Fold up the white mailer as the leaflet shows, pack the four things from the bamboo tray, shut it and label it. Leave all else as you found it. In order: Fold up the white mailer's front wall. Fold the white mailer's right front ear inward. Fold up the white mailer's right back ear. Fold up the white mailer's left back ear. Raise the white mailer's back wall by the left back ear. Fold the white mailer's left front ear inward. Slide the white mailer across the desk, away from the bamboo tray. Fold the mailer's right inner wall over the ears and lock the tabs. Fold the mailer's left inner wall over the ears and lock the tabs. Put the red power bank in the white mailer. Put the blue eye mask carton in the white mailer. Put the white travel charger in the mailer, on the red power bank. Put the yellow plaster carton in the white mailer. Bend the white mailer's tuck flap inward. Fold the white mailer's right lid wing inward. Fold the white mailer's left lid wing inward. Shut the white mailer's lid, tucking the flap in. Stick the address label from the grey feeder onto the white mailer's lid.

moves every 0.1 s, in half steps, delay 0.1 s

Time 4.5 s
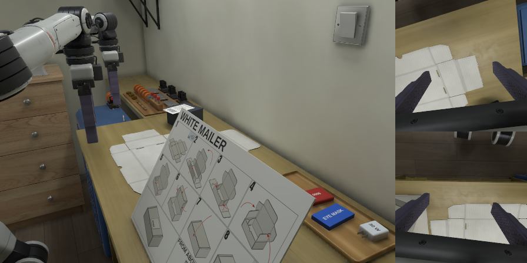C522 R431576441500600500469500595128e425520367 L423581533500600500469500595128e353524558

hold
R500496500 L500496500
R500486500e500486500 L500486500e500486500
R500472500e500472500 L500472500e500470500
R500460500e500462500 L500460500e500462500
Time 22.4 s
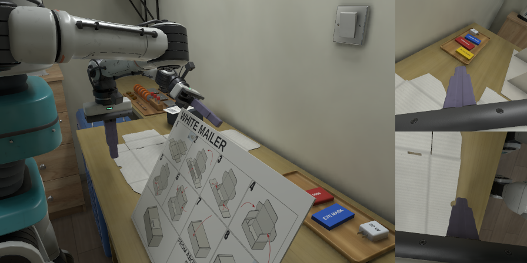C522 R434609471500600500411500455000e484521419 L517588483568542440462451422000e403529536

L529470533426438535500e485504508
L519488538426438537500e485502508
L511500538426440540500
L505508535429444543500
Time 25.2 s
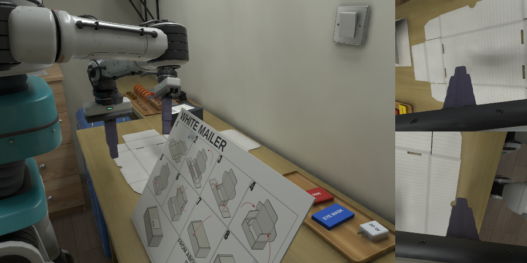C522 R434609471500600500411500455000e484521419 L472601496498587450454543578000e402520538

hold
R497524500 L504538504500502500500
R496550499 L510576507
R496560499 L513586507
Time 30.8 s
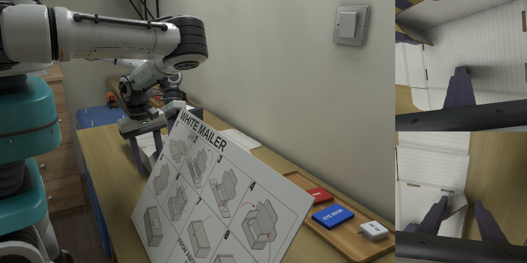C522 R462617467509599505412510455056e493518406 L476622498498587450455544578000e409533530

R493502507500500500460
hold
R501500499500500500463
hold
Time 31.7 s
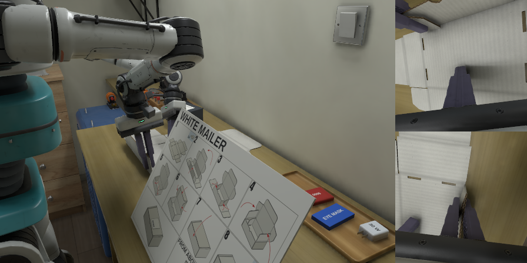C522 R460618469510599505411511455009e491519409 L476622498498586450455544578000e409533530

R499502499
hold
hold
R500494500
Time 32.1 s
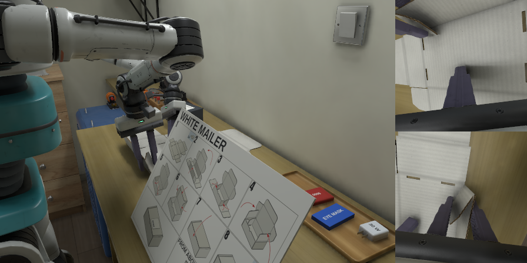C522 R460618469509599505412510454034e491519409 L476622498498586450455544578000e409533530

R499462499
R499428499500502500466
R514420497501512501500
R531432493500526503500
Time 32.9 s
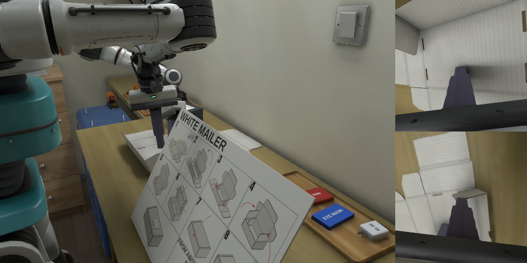C522 R473599466507600502401507490000e497509400 L476622498498586450455544578000e409533530

R584498486500564506500
R584500486500562506500
R582506486500562506500
R579514489500562506500
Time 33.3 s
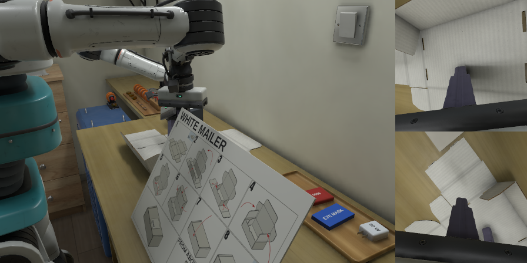C522 R492599463502600500408502538000e500510392 L476621498498586450455544578000e409533530

R576530495500562503500
R569550499501562501500
R564568502500562500500
R555574505500556497500
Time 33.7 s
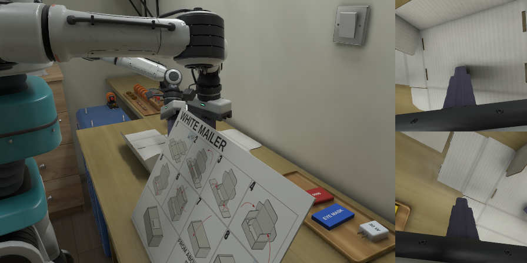C522 R508607461499600500437500577000e500515390 L476622498498586450455544578000e409533530

R534548505500534497500
R511516503
hold
hold
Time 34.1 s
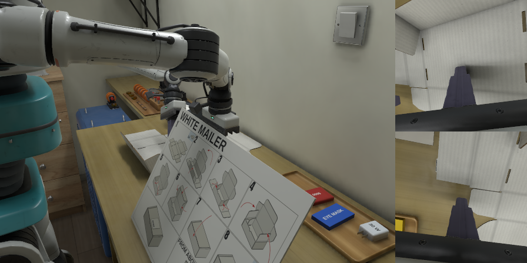C522 R514615462500600500454500589000e498522394 L476621498498586450455544578000e409533530

hold
R500502503e500484506
Re500468514 Le503500497
Re498462517
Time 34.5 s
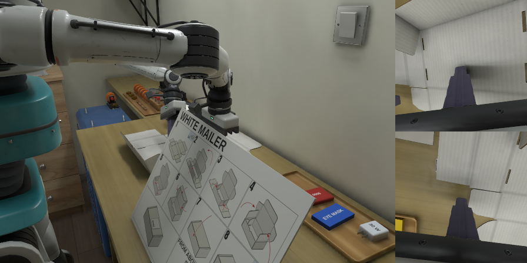C522 R514616462500600500454500589000e499520394 L476622498498586450455544578000e409533530

Re496462518
Re495464517
R500500500e495470517
hold
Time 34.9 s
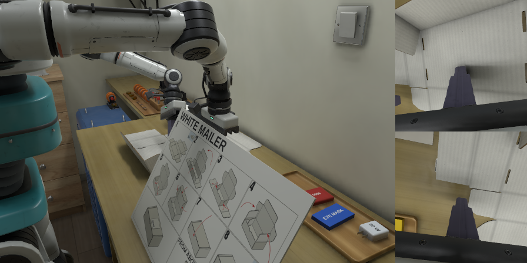C522 R514615462500600500454500589000e498512398 L476621498498586450455544578000e409532530

hold
R501502501
hold
hold
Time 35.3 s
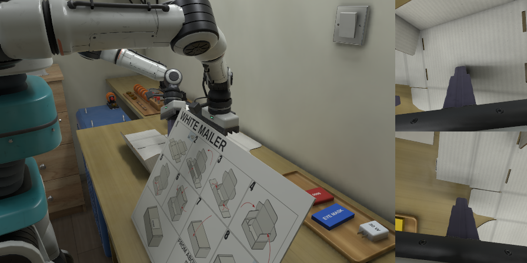C522 R514615462500600500454500589000e497510399 L476622498498586450455544578000e409532530

R499516501
R497530500
R497536500
R499534501
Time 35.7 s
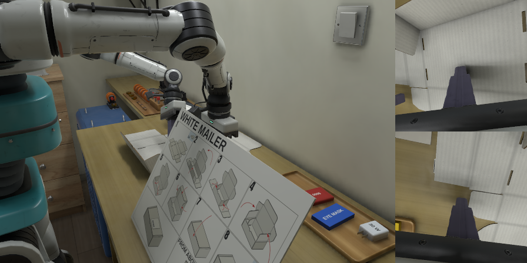C522 R514620462500600500454500589000e497513400 L476621498498586450455544578000e409532530

R497522506
R495508511
R493502513
R495500511
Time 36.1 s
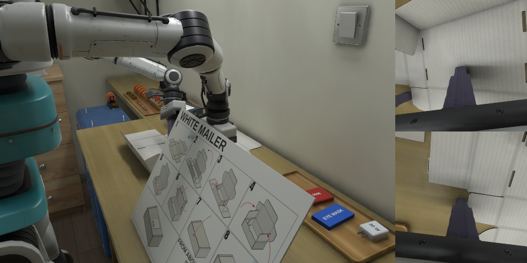C522 R513623464500600500454500589000e496516402 L476621498498586450455544578000e409532530

R497500509
R497496509503500503500
R496490510509500505500
R495482511517500508500
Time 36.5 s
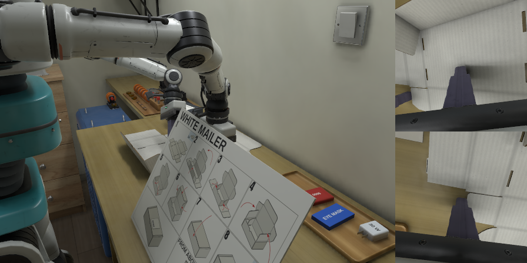C522 R512623464500600500454500589000e495516403 L476622498498586450455544578000e409532530

R492472517530500515500
R488464524540500521500
R481460534546498524500
R476458543547498526500
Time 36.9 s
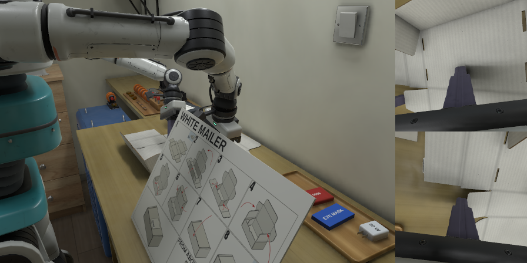C522 R511616466488597523456474586000e500515390 L476622498498587450455544578000e409532530

R469464556545500523500
R465478563539500520500e498540476
R465494563527500515500
R473502557516500509500
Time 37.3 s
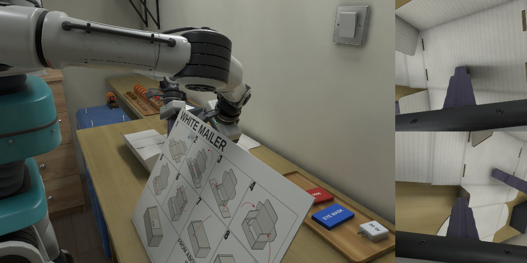C522 R505609478474583550462444573000e502522379 L475622498498587450455544578000e409532530

R477516550500500500500
R477528544486500492500
R483536536474500487500
R487542526467500483500
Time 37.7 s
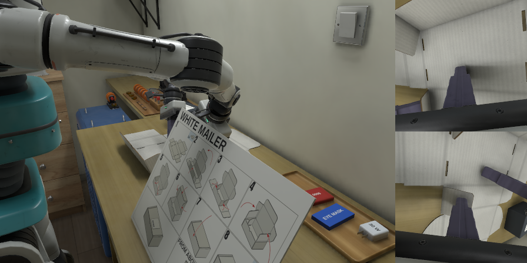C522 R500612487474583549461444574000e499525389 L475622498498587450455544578000e409532531

R493542519461500480500
R496540513460500479500
R499532507464500480500
R500524503470500482500
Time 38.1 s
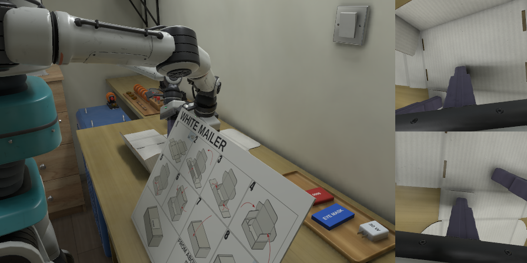C522 R498621492489597520455477586000e490523411 L475622498498587450455544578000e409532531

R500524503484500491500
R500516503 L496510496
R500486503507500504500 L499478504503500503500
R499450504513500507540 L501446520507500501500
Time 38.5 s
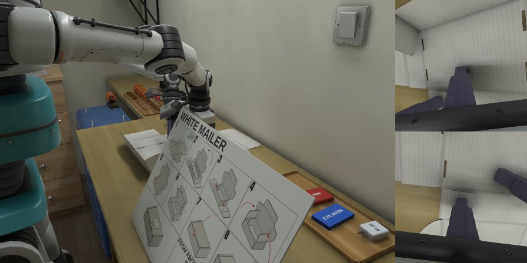C522 R498621492495599509454489588000e482523420 L475621498497587451455543578000e409532530

R487424499513500498500e543424463 L498442564520498499500
R470426497508500488540 L489466605532500498500
R453458494499502477540 L485482624537500499500e479452522
R446492493493504469540 L484490625537500499500e479458519
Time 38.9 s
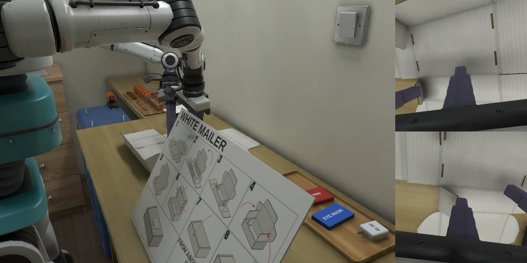C522 R495608492498599517454484587000e489508414 L474612512498593464455531583000e405523536

R453530497494502472540e471498536 L482498621535500498500e482472516
R466558501497502480540e482556525 L479512615531500499500e482486510
R476570502498502487500e486574520 L480524608525500499500e489498506
R483562503498502490500e485568513 L481528595523500499500
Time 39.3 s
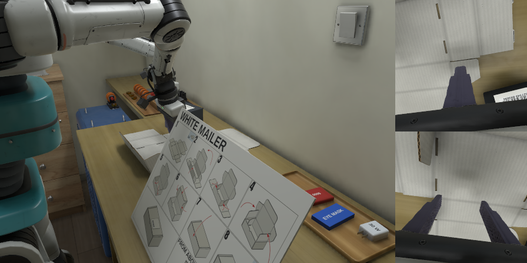C522 R485613491518598513453497588079e484507420 L470612538500599489455509589000e401517539

R490546502e492560503 L486520556514500500500
R494532500500500497500e497548494 L495508517
R501518499
R501520499 L503502500
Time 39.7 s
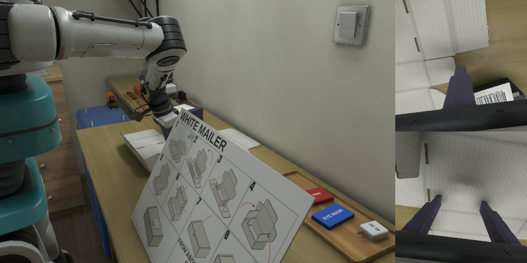C522 R482622492524596512454500589080e482519421 L467615551500600500455500589000e400517540

hold
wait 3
L503504500
L504504501
L503504503
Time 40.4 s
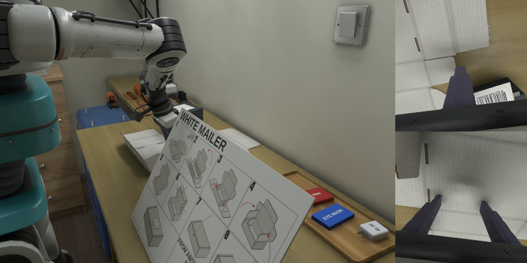C522 R482622492523596512454500589080e482520421 L468615551500600500455500589000e400517540

hold
hold
L500518503
L497532506
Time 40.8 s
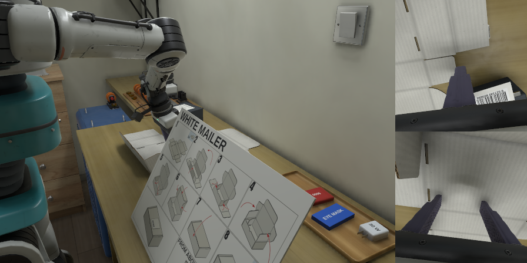C522 R482622492523596512454500589080e482520421 L468616551500600500454500589000e401517540

L497538506500498500500
L497534506
L500522500
L505510491
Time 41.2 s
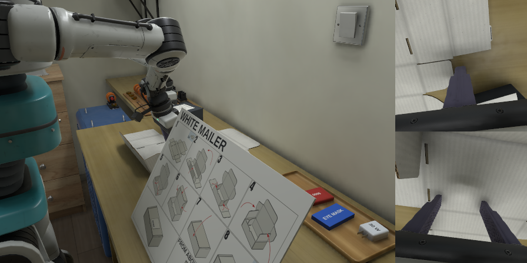C522 R482622492523596512454500589080e482520421 L467623552500600500454500589000e401522538

L508504488
L508504488
L505502491
L505500491497500500500
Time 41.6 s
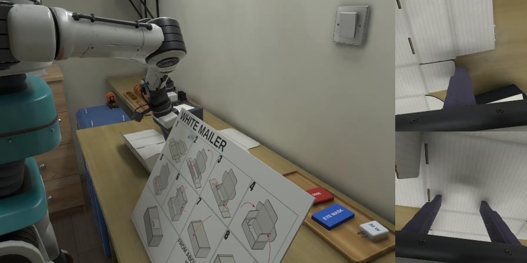C522 R482622492523596512454500589080e482520421 L468623551500600501454499589000e402522538

L505492491490500496500
L508484488483500492500
L511476483470500485500
L513468477457500479500
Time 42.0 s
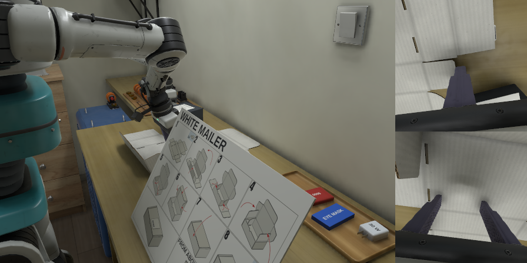C522 R482622492523596512454500589080e482520421 L468621550504600493453508588000e400522539

L519462466454502476500
L524460454454502476500
L532466440456502477500
L535478440461500480500
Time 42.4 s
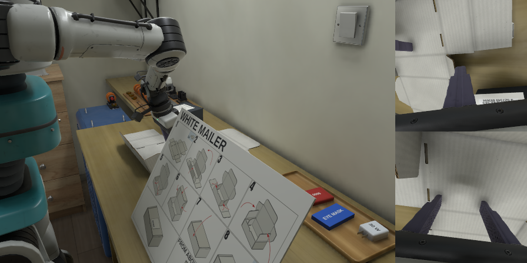C522 R482622492523596512454500589079e482520421 L471612543520590461458544580000e393525542

L532488445473500485500e504518493
L530502448486500492500e508510494
L528516450500500500500e511502494
L524530457514500508500
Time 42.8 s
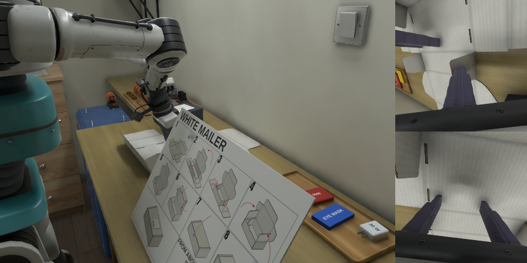C522 R482622492523596512454500589079e482520421 L478610531528580447463560571000e394530540

L519538468526500513500
L513542477532500519500
L509544484537500522500
L508542488539500520500
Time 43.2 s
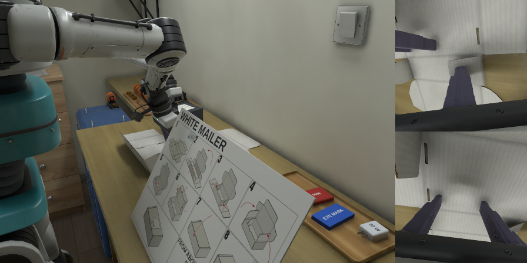C522 R482622492523596512454500589079e482520421 L481617524520590462458543580000e400527538

L505532494536500520500
L504526498532500516500
L504526498516500509500
L501522499
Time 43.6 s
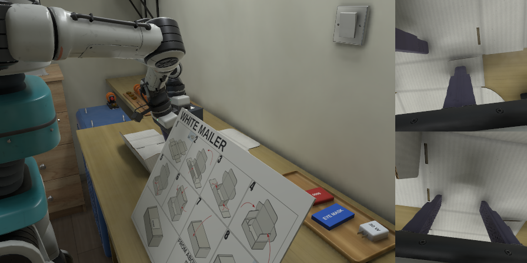C522 R482622492524596512454500589079e482520421 L482621523505599491453510588000e411522532

L503492497496502499500e496486507
L503458497494502497526
L501428501499500499500
L496422510503498503500
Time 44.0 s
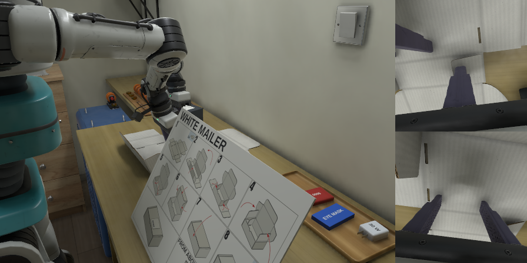C522 R482622492523597512454500589079e482520421 L482617522505599490454512588000e411519533

L484436523506500517500
L471454536508502529500
L474478533501502531500
L479500525490500529500
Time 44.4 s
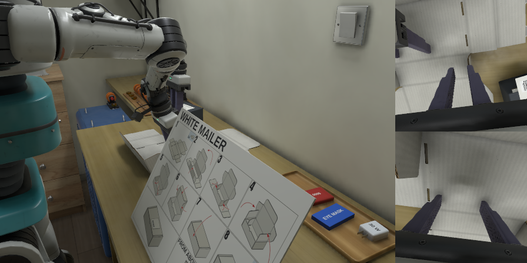C522 R482622492523596512454500589079e482520421 L479602527494600494454502589026e412511533

L484510520485500527500
L486508517488500524500
L490504510
L497504506499500504500
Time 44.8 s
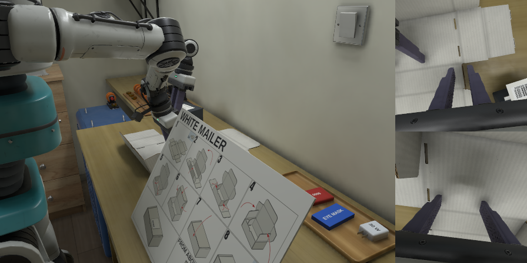C522 R482622492523597512454500589079e482520421 L474602531473595485453501588026e422518522

hold
hold
L501520501
L501536501
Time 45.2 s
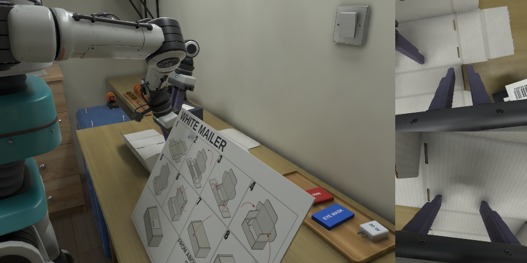C522 R482622492523596512454500589079e482520421 L474602532472595485454500589026e423519521

L503544500
L506540500500500500474
L504526501
hold
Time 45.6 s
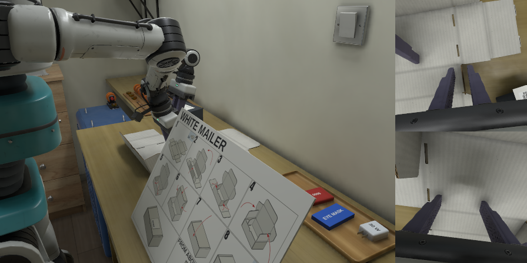C522 R482622492523596512454500589079e482520421 L474610531472595485453500589026e426525516

hold
L501502501501500499500
L501502501504502493500
L499502501507502487500e451456566
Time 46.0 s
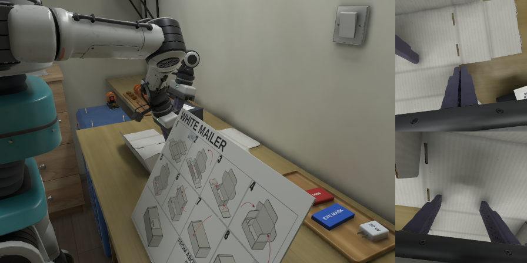C522 R482622492523596512454500589079e482520421 L474611531473595486453500588002e425525516

L494500500509500481500
L493500499512500476500
L490502499515500473500
L490502499516500468500
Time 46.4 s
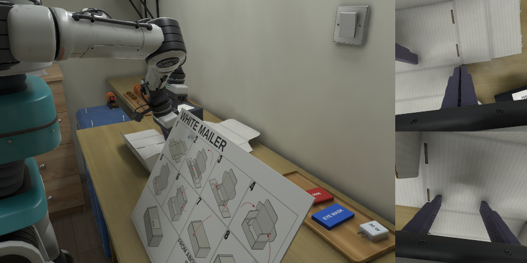C522 R482622492524596512454500589079e482520421 L472611530489599494453500588002e413515531

L486504498519500463500
L484504496523500458500
L484508496524500457500e436474530
L484508496521502460500e450490521
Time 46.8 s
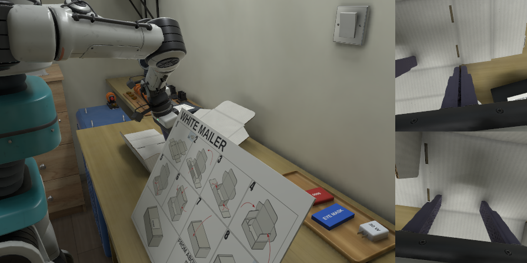C522 R482622492524596512454500589079e482520421 L469611528519598511453499588002e397508542

L483512495519502463500
L483514492519500463500e440556517
L483514492519500463500e435582510
L484518493517502464500
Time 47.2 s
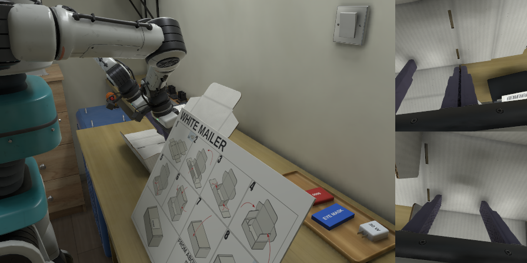C522 R482622492523596512454500589079e482519421 L465612527549583526453500588002e384513547

L484520493517502467500
L484526491511500480500
L484530491504500493500
L484536491500500500500
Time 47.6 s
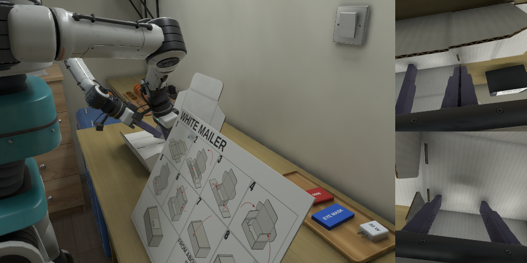C522 R482622492524596512454500589079e482520421 L462614525568564536453500588002e374528546

L481544491497502503500
L481548491496502507500
R498512493500502503481 L481548491
R488478481500518508500 L487542493493502513500
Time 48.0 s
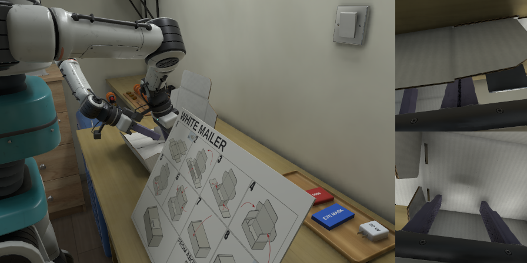C522 R482622492524596513454500589079e482520421 L461617524572558538453500588002e373533545

R476438467502536513500 L489536495
R476406467505544513500
R475408465503548514500
R482430467502554516485
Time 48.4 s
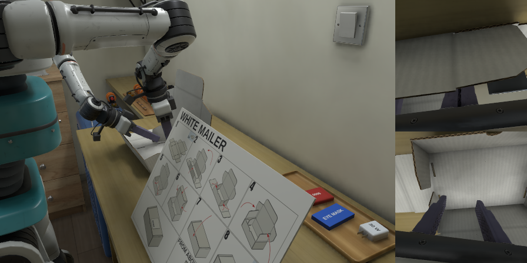C522 R478610486520598510475495597061e487511416 L461618524572558538453500588002e373534544

R489456468500558514500
R496478469500562511500
R501488470500562511500
R503496473500562511500
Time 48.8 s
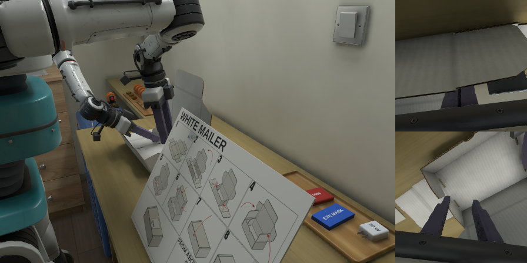C522 R475599479514599505519492598046e491505411 L461618524572558538453500588002e373534544

R503500473500562511500
R502502474500562511500
R504502476500562511500
R504502476500562511500e511496480
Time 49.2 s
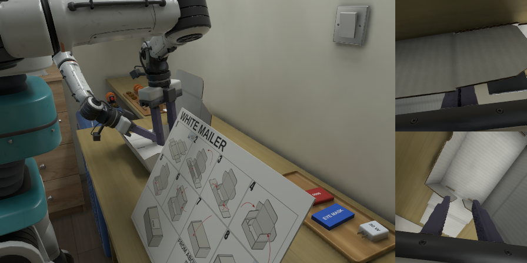C522 R475598472506600501567495574046e494505405 L461618524572558538453500588002e373534544

R504500479499558510500e511494477
R504500487500536506500
R501502496
hold
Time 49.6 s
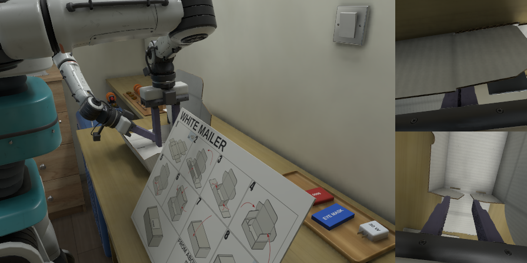C522 R476598468500600500588500547046e497505401 L461618524572558538453500588002e373534544

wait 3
R503502503
R503504503
hold
hold
